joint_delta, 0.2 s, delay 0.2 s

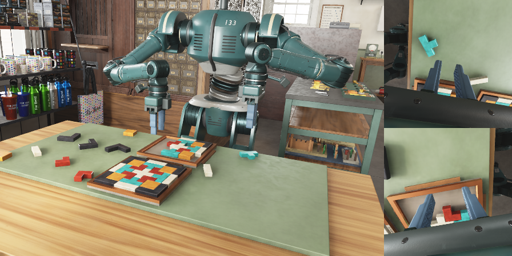R joints 52 27 -65 103 -121 101 -27, 419 -89 68, 0 1 -100, -100 -4 0, 50. L joints 60 51 -60 110 -106 101 -38, 433 239 144, 0 1 -100, 100 0 0, 24. Torso joints 439. Base. Camera 1379 411 403, -89 -34 -29, -37 93 5

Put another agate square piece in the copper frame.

R456708534611548443370500 B500500500
